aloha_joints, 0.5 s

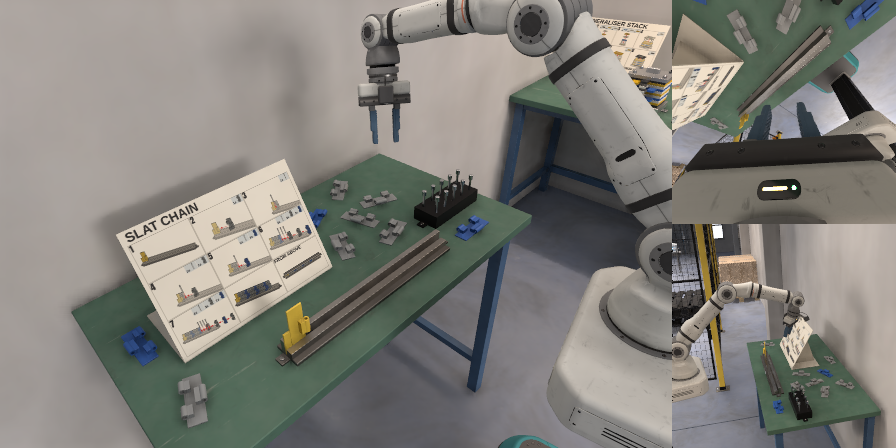R joints 14 40 66 11 88 35, 649 -101 327, -20 25 -95, -78 -63 0, 36. Torso joints 598. Base. Camera 146 724 782, 51 -63 -58, -80 -59 -6
[0.241, 0.702, 1.160, 0.194, 1.544, 0.617, 0.33, 0.598, 0.000, 0.000, 0.000]

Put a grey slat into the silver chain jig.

[0.239, 0.705, 1.156, 0.195, 1.545, 0.619, 0.33, 0.598, 0.006, 0.007, -0.151]
